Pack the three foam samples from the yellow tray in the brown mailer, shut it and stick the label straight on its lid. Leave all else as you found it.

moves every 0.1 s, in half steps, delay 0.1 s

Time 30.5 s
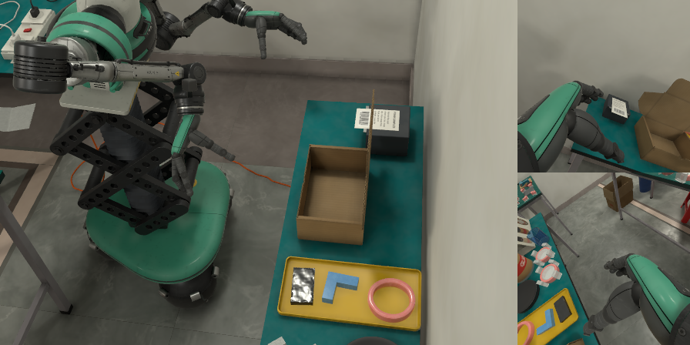C548 R450753473558562448420531448096t515488623i521606624m504606625r487607622l472604602e382675477 L493758587535547419406516469096t515512623i521394624m504394625r487393622l472396602e399790661

hold
B501497500
B502489499
B504478497
B506467496
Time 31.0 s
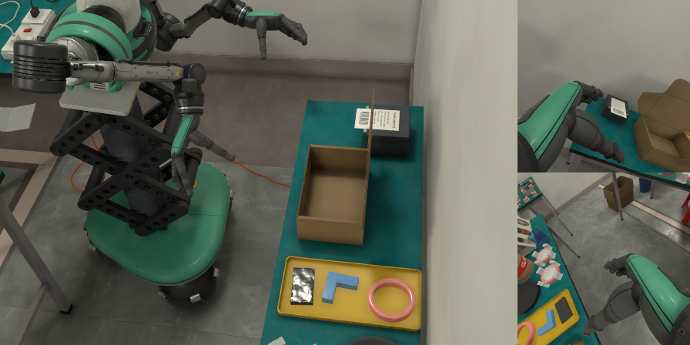C548 R450752471558562447420531448096t515488623i521606624m504606625r487607622l472604602e382675475 L493758585535547419406516469096t515512623i521394624m504394625r487393622l472396602e399790659

B507456495
B509448495
B510442494
B511438493
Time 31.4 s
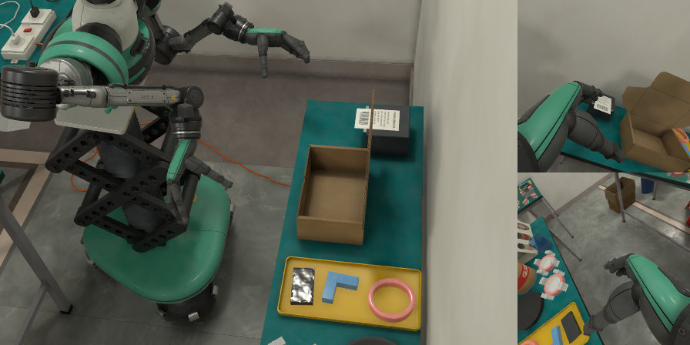C548 R448753451557562447419531450096t515488623i521606624m504606625r487607622l472604602e381675458 L494758564534547418406516470096t515512623i521394624m504394625r487393622l472396602e400790642

B511435493
R499500498 B511435493
B511437493
B510442493
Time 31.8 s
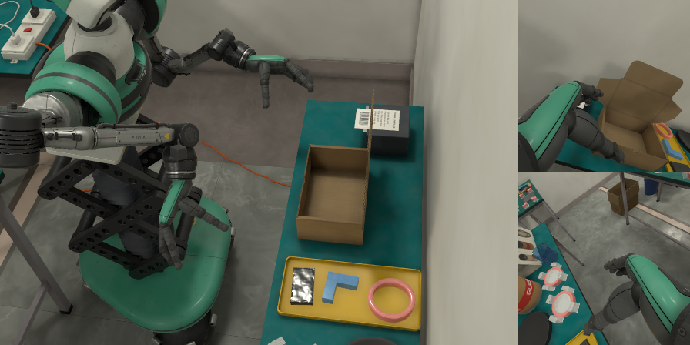C548 R447753423556563446418531451096t515488623i521606624m504606625r487607622l472604602e379675432 L494758534532547418405516472096t515512623i521394624m504394625r487393622l472396602e402790616

B509448494
B507457495
B506467496
B504478498
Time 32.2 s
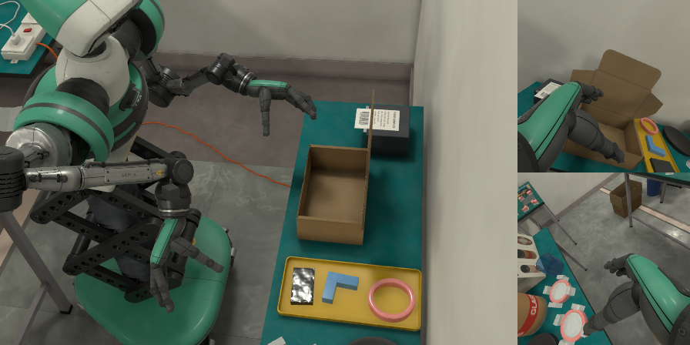C548 R445753401555563445418531453096t515488623i521606624m504606625r487607622l472604602e377675410 L494758512531547418405516474096t515512623i521394624m504394625r487393622l472396602e403790593

hold
hold
hold
hold
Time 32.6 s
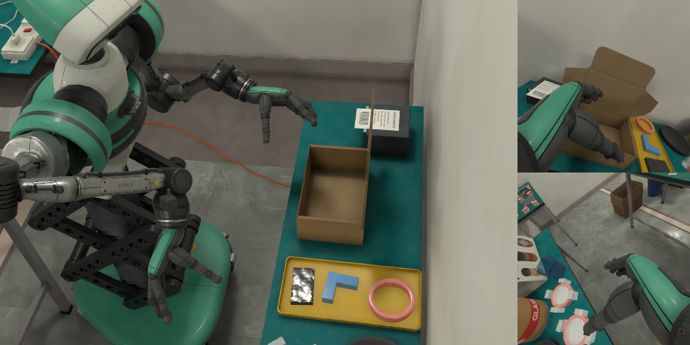C548 R444753398555562445418531453096t515488623i521606624m504606625r487607622l472604602e377675405 L494758508531547417405516474096t515512623i521394624m504394625r487393622l472396602e404790588

hold
hold
hold
hold
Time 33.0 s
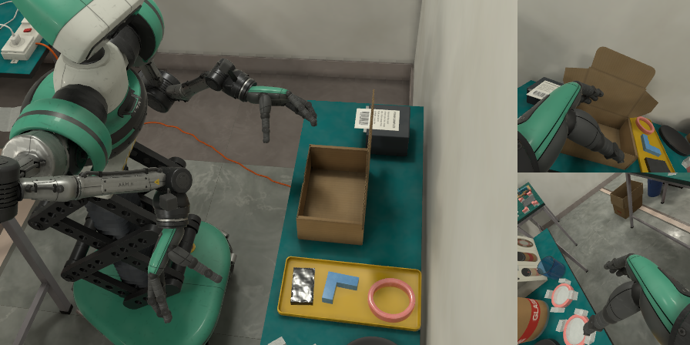C548 R444753397555563445418531453096t515488623i521606624m504606625r487607622l472604602e377675405 L494758508531547417405516474096t515512623i521394624m504394625r487393622l472396602e404790588

hold
Li499500500m500505500r500501500
Li497500500m500529496r500518501l500505503
Li496500500m501553477r501547490l503533506
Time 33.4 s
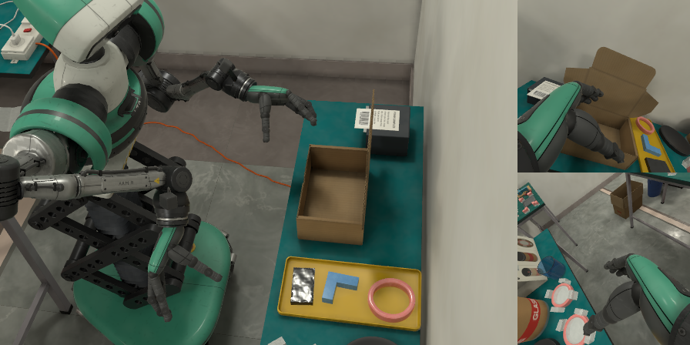C548 R444753398555562445418531453096t515488623i521606624m504606625r487607622l472604602e377675405 L494758508531547417405516474096t515512623i520394624m504398625r487394622l472396602e404790588

Li495500500m502551460r502562461l507560489
Lm502530456r502543450l507556460
Lr501516459l502528455
Lm500501490l500503472
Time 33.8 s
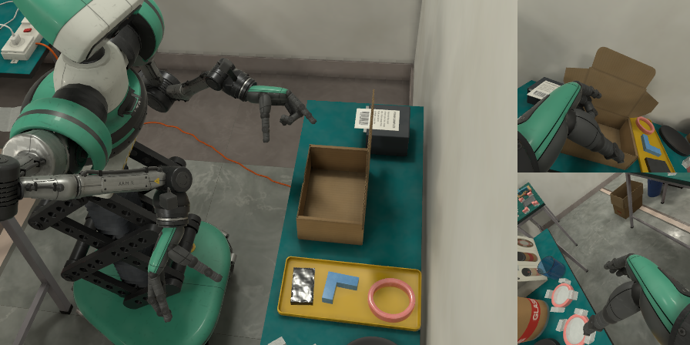C548 R444753398555562445418531453096t515488623i521606624m504606625r487607622l472604602e377675405 L494758508531547417405516474072t515512623i515395624m506456581r489460578l478462579e404790588

Lm500500497r501500494l500499493
Lr501500498l501500498
Ll501500498
Rm500498500 Lr500500499
Ri498500500m500481499r500489501l500498501 Ll500500498
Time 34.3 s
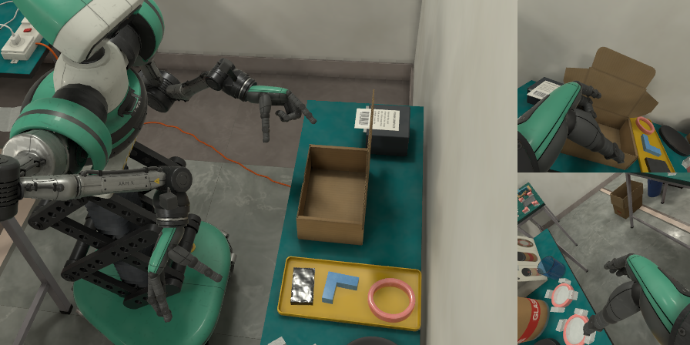C548 R444753398555562445418531453096t515488623i521606624m504606625r487607622l472604602e377675405 L494758508531547417405516474072t515512623i515395624m506456575r490460567l479461562e404790588

Ri496500500m500456485r500458494l502476507
Ri495500500m502445462r502437467l506446496
Rm502460457r503451448l507440468
Ri498500500m502484470l505463455
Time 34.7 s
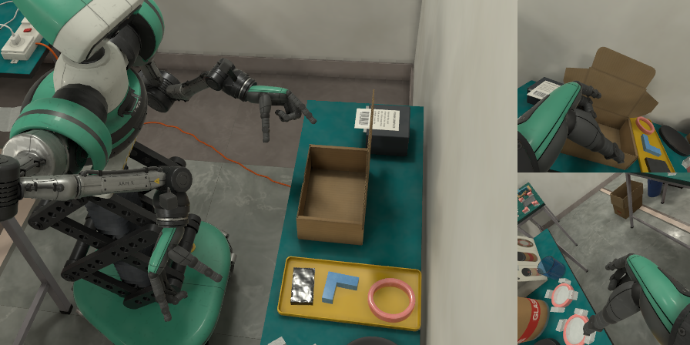C548 R444753398555562445418531453075t515488623i517605624m505552598r489549601l476561605e377675405 L494758508531547417405516474072t515512623i515395624m506456575r490460566l478461560e404790588

Rm501496488l501490466
Rm500499494l500500486
Rm500500495r500500495l500501494
hold
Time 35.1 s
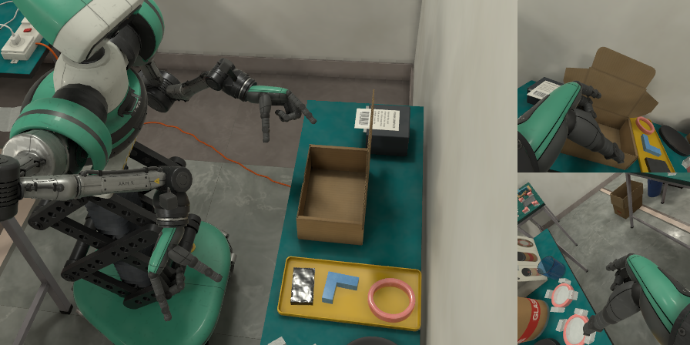C548 R444753398555562445418531453072t515488623i515605624m506543577r490540570l478538563e377675405 L494758508531547417405516474072t515512623i515395624m506456575r490460566l478461560e404790588

hold
hold
R503500498503502496500
R507500496505506493500
R513502495508510486500e490526483
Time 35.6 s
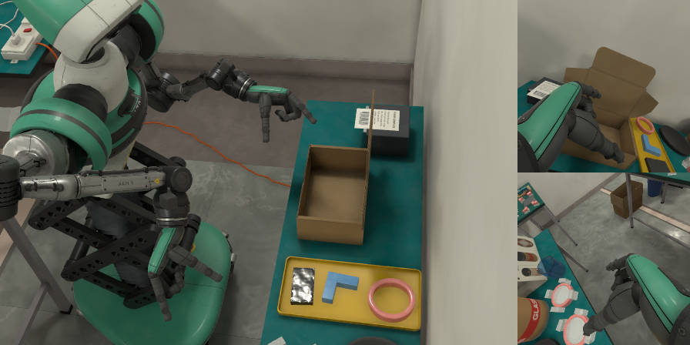C548 R445753398556562445418532453072t515488623i515606624m506544574r490540566l479539560e377675405 L494758508531547417405516474072t515512623i515395624m506456575r490460566l478461560e404790588

R518504492513514481500e486538476
R524506489516520475500e486548471
R528506484520524470500e483554470
R531510485524528468500e484566468
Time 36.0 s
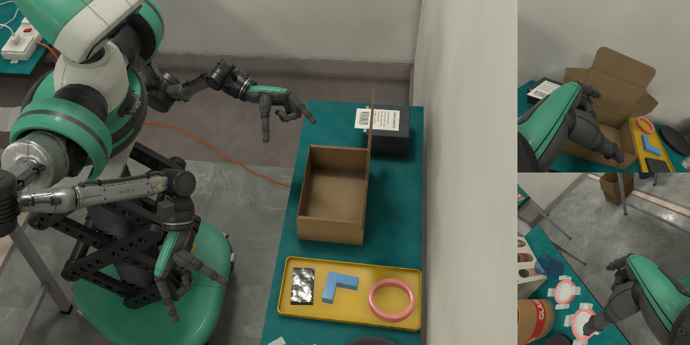C548 R448754396558560444418546464072t515488623i515606624m506544574r490540566l479539560e375682401 L494758508531547417405516474072t515512623i515395624m506456575r490460566l478461560e404790588

R534512483529530466500e482578469
R536516482531534465500e485588469
R539522483534538463500e490596474
R540530485538542465500e494604478
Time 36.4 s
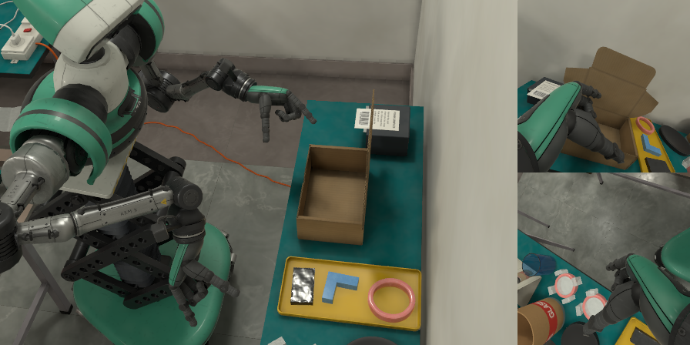C548 R455756392559557443427568492072t515488623i515606624m506544574r490540566l479539560e372697394 L494758508531547417405516474072t515512623i515395624m506456575r490460566l478461560e404790588

R542536488542544465500e501612486
R543540494544544468500e510616494
R545548502546544472500e515620503
R548556512550544474500e526618513
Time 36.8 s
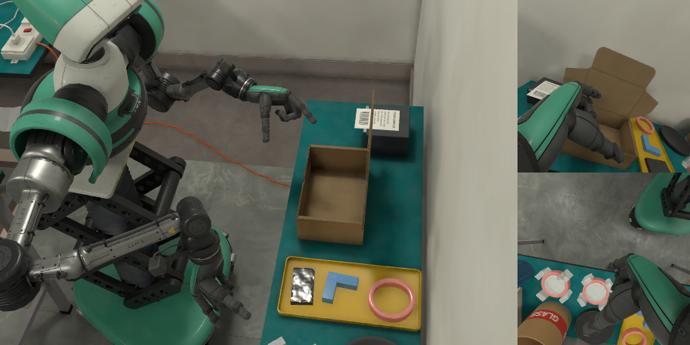C548 R463763389555560442449579534072t515488623i515606624m506544574r490540566l479539560e372719391 L494758508531547417405516474072t515512623i515395624m506456575r490460566l478461560e404790588

R553556521552544478500e531612522
R553560532550542483500e538608531
R552562544550538488500e542602538
R554558555551536492500e546592545
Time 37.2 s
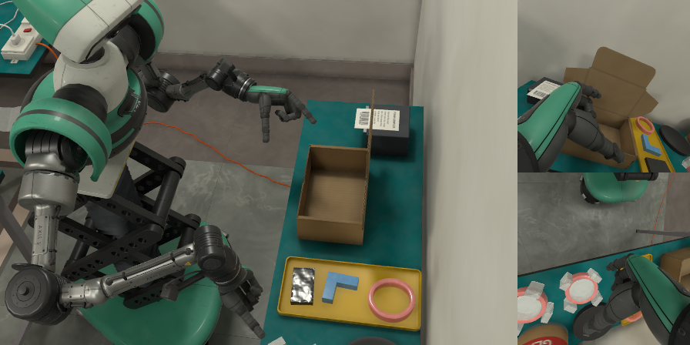C548 R472776394548572450477565572072t515488623i515606624m506544574r490540566l479539560e378743395 L494758508531547417405516474072t515512623i515395624m506456575r490460566l478461560e404790588

R553556562550532495500e549584551
R553550571547528499500e549574555
R549544576544522501500e547564556
R546538578540518503500e545554555
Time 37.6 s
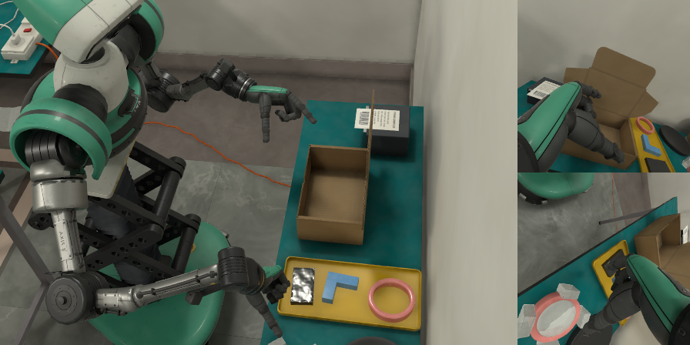C548 R483788407541585467499536593072t515488623i515606624m506544574r490540566l479539560e389760405 L494758508531547417405516474072t515512623i515395624m506456575r490460566l478461560e404790588

R542530575537516505500e541544553
R535524570532512505500e536534548
R531516563525510504500e530526541
R523512554521506504500e524520535
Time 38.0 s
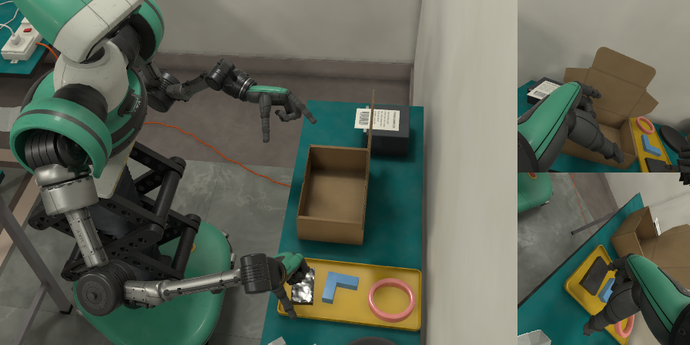C548 R492795423535593487509510599072t515488623i515606624m506544574r490540566l479539560e398769416 L494758508531547417405516474072t515512623i515395624m506456575r490460566l478461560e404790588

R516508541515504503500e519516526
R510504526510502501500
R504502511505502502500
hold
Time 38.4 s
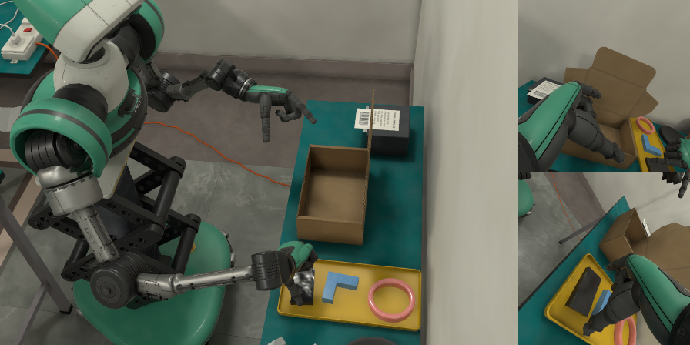C548 R495798432532595497512499599072t515488623i515606624m506544574r490540566l479539560e402773421 L494758508531547417405516474072t515512623i515395624m506456575r490460566l478461560e404790588

hold
R500500500
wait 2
L521500521505504502500t500498501i500506502
L544500546513506502500t500493502i500513502
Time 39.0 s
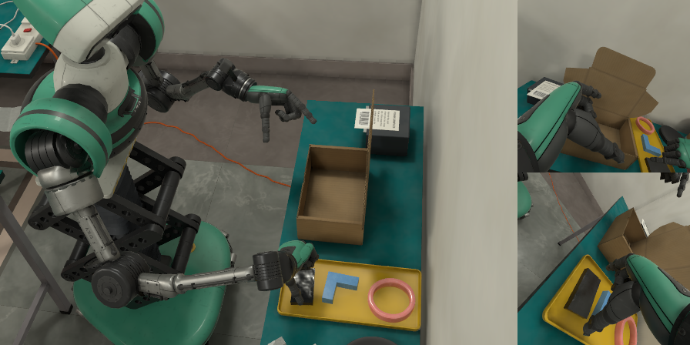C548 R496798432532595498513498599072t515488623i515606624m506544574r490540566l479539560e402773422 L494758508531547417405516474072t515512623i515395624m506456575r490460566l478461560e404790588

L566494573518510504500t500488501i500516501
L577490588517514506500t500487501i500511500
L581488599513516511500i500509500
L579492605507518517500i500511500
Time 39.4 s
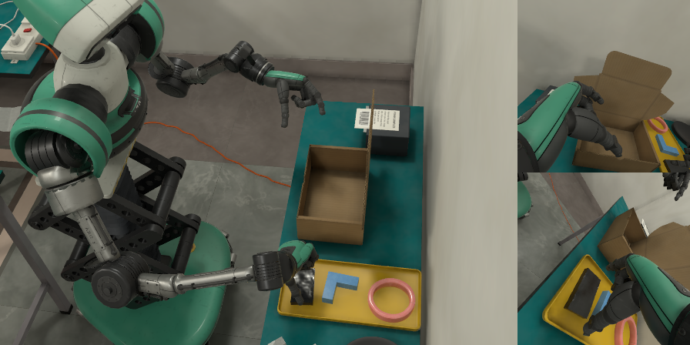C548 R496798432532595498513498599072t515488623i515606624m506544574r490540566l479539560e402773422 L505758521524556421403516482053t515502624i515411625m506456575r490460566l478461560e416784599

L567492600499518519500
L555492591494516517500t500498498i500504500
L537492566491512512500t500493499i500502500
L523492545491508509500t500490500
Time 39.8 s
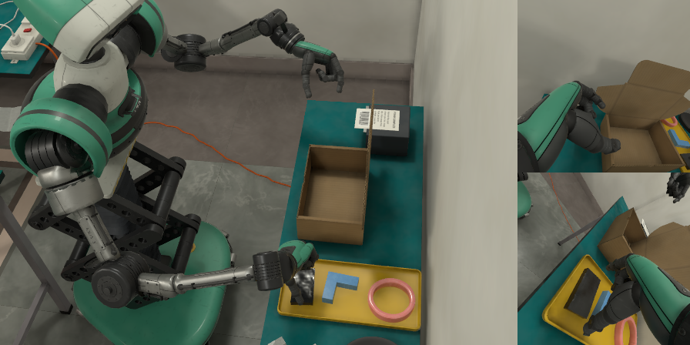C548 R496798432532595498513498599072t515488623i515606624m506544574r490540566l479539560e402773422 L519756541507559419400504494042t515496625i515422626m506456574r490460566l478461560e426774611

L509494520t499500500i500502500
L502496508498502501500t500491499i501512498m500500498r500500498l500500498
Lt500499500i500500499m500501500r499500500l500500499
Lt500496500i499497500
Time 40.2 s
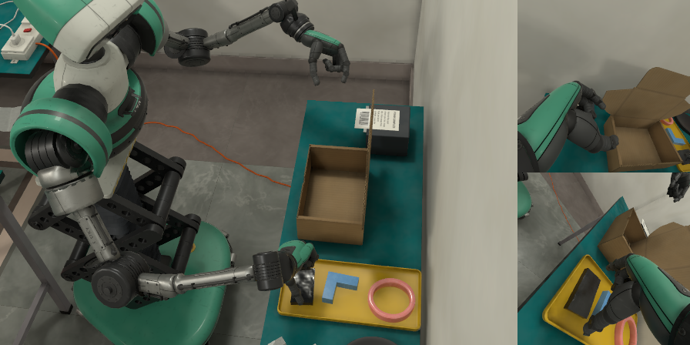C548 R496798432532595498513498599072t515488623i515606624m506544574r490540566l479539560e402773422 L522755547501556417400500498032t515489624i515426625m506456574r490460566l478461560e428772613

Lt500498500i499494501m500500501r500500501
hold
hold
L499502498
hold
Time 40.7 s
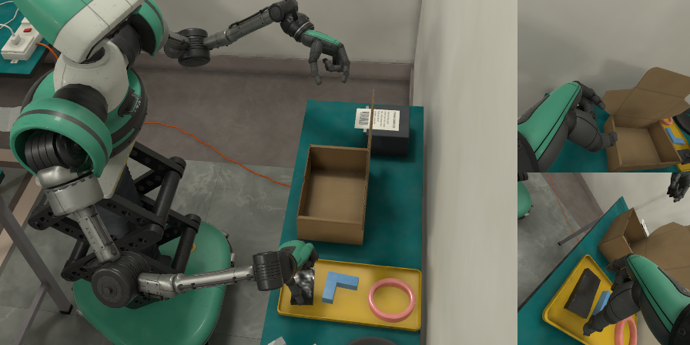C548 R496798432532595498513498599072t515488623i515606624m506544574r490540566l479539560e402773422 L522755547501556417400500498029t515484624i515423625m506457574r490460566l478461559e428772613

L499500498
hold
hold
hold
R504528507
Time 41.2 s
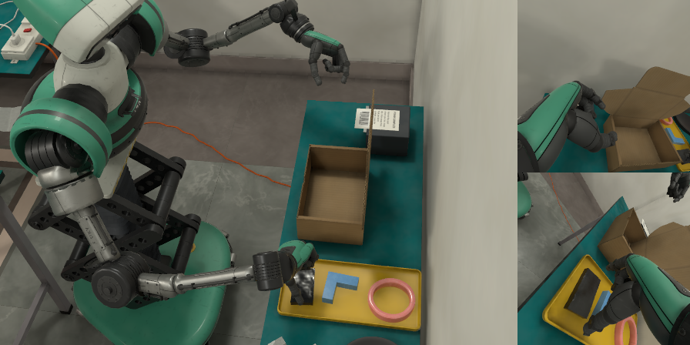C548 R496798432532595498513498599072t515488623i515606624m506544574r490540566l479539560e402773422 L522755547501556417400500498029t515484624i515423625m506457574r490460566l478461559e428772612

R509552511500498500500
R508556509
R505536504
R501520502
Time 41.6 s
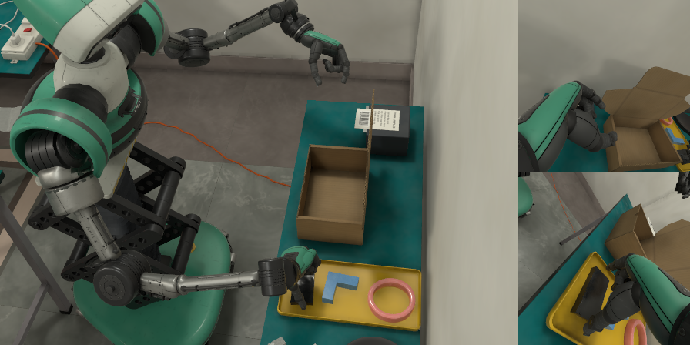C548 R497807434532595498512498599072t515488623i515606624m506544574r490540566l479539560e402774423 L522755547501556417400500498029t515484624i515423625m506457574r490460566l478461559e428772612

R500506500
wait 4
R499498498
hold
hold
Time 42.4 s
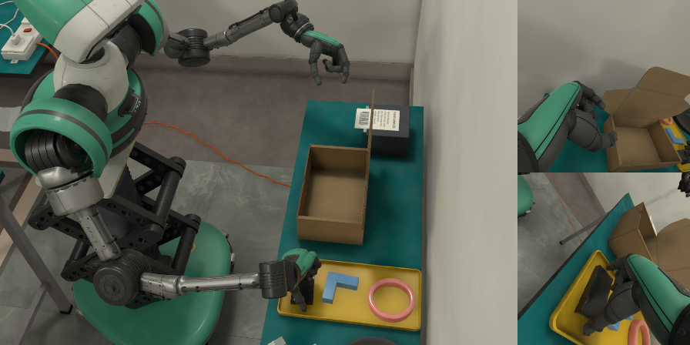C548 R497808434532595498512498599072t515488623i515606624m506544574r490540566l479539560e402775424 L522755547501556417400500498029t515484624i515423625m506457574r490460566l478461559e428772612

hold
R500502500t500505501i500495501
Rt500511502i500490502
R500502500t500512501i500488501
Rt500513500i500488500
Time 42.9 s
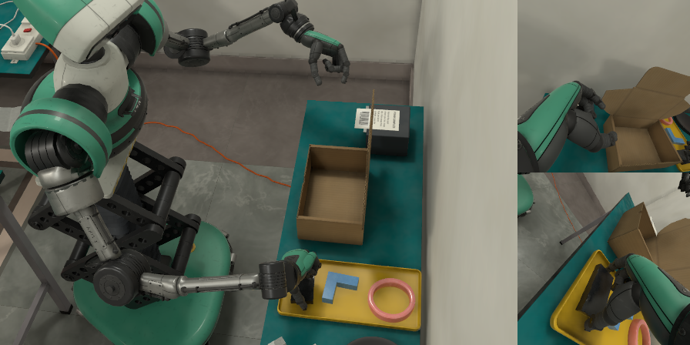C548 R497808434532595498512498599062t515494624i515598625m506544574r490540566l479539560e402775424 L522755547501556417400500498029t515484624i515423625m506457574r490460566l478461559e428772612

R500502500t501503501i500498501
Rt501507502i500494502m500500498r500501498l500500498
Rt501510502i500488502m500500497r500500497l501500497
Rt501511502m500500497r500500497
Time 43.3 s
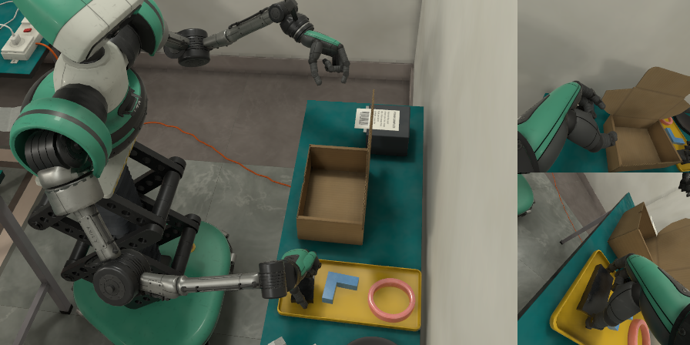C548 R497808434532595497512499599059t514496625i515596626m506544573r490540565l478539559e402774424 L522755547501556417400500498029t515484624i515423625m506457574r490460566l478461559e428772612

Rt501512501i500489501m500500497r500500497l501501497
Rm500500497r500500497
Rm500500497r500500497l500500498
R501488502m500500497r500500497l500500498
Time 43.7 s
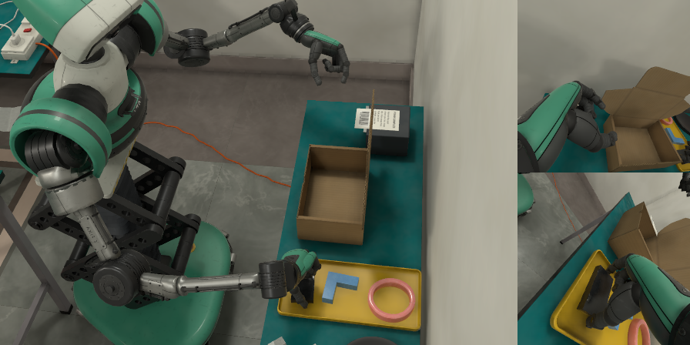C548 R497808434532595497512499599056t514498625i515593626m506544569r490540561l479540555e402774424 L522755547501556417400500498029t515484624i515423625m506457574r490460566l478461559e428772612

R503462505502502499500t502509501i500493501m500500497l500500498
R509438520502512499500t501507501m500500497r500501497l500501498
R516426541500524500500i500494501m500500497l500501498
R525424561500534500500t500506501m500501498
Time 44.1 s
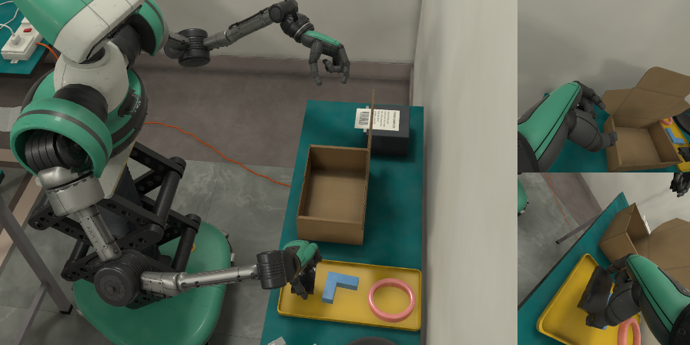C548 R498800436532595496517498598054t515499625i515593626m506544565r490541558l479540553e403774423 L522755547501556417400500498029t515484624i515423625m506457574r490460566l478461559e428772612

R534424577500542500500i501495500r499502499l500501499
R538436589502550499500t500505500e532512544
R541454598500556500500m500500501e536516556
R543472605500554500500r500500501l500500501e538514564
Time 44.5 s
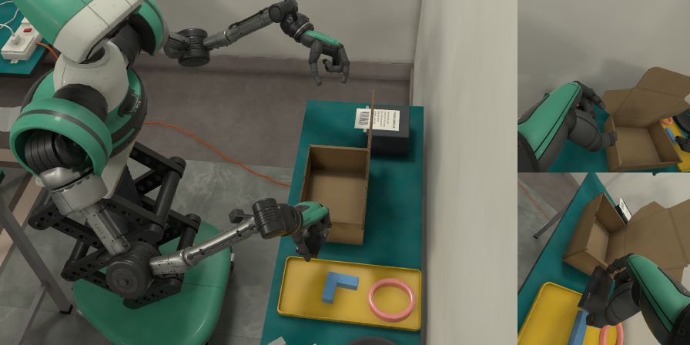C548 R505786452529595486546498589053t515500625i515592626m506545563r490542557l478542551e407775429 L522755547501556417400500498029t515484624i515423625m506457574r490460566l478461559e428772612

R544484608501546497500t500506500i500494500
R543494609501532497500
R541500606499516498500e546486541
R534504589500506500500e541478520
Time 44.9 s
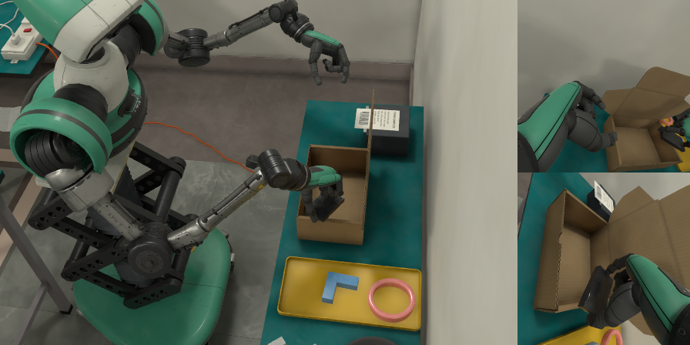C548 R514783473524595479570498572052t515501624i515591625m506545564r490542558l478542552e416777442 L522755547501556417400500498029t515484624i515423625m506457574r490460566l478461559e428772612

R525506561e531476503
R513504536e519484496
R506502515t499508500i500493500m500500501
hold
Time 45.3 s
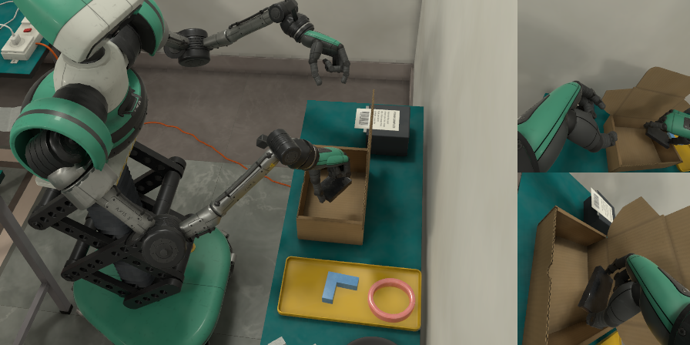C548 R519784484524595478571499571052t515501624i515591625m506545564r490542558l478542552e423772444 L522755547501556417400500498029t515484624i515423625m506457574r490460566l478461559e428772612

hold
hold
R499522498
R501548497
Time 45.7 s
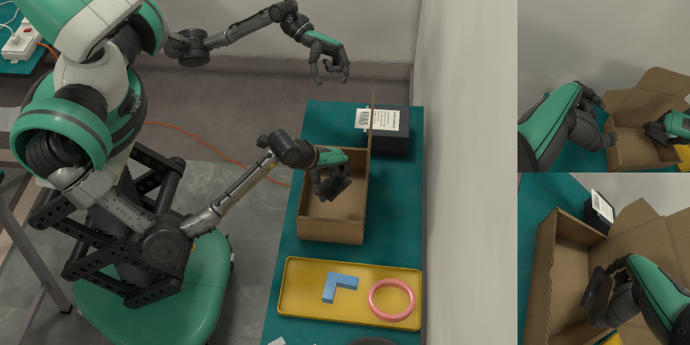C548 R519784485524595478570498571050t514502624i515590625m506545565r490542558l478542552e423772444 L522755547501556417400500498029t515484624i515423625m506457574r490460566l478461559e428772612

R500572496
R502578495t501506501i500493501
R501572497
R501560497
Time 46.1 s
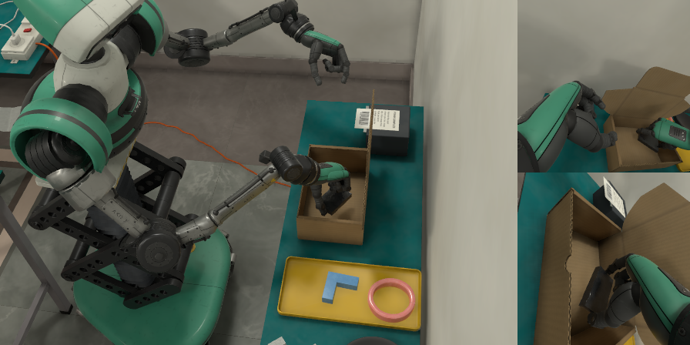C548 R519799484524595478570499571050t514502624i515590625m506545565r490542558l478542552e419775444 L522755547501556417400500498029t515484624i515423625m506457574r490460566l478461559e428772612

R500546500
R499536498
R500520500
hold
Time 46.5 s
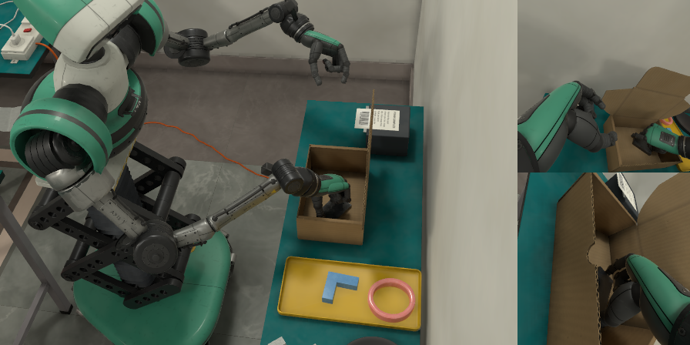C548 R519808483524595478570499571049t515503625i515589626m506545565r490542558l478542552e416777444 L522755547501556417400500498029t515484624i515423625m506457574r490460566l478461559e428772612

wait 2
Rt500503500i500497500
R500498500t500499500i500501500
R500496500
Rt500498500i500502500
